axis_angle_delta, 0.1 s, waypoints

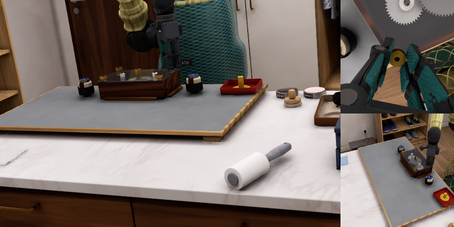R 651 72 124, 0 1 -100, -80 -60 -1, 22. Camera 2530 616 540, -91 -28 -29, -25 96 -13

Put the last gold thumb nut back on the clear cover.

position: 0.2 -0.1 0.0; rotation: -0.01 -0.01 -1.00 29.1; gripper: 1.2
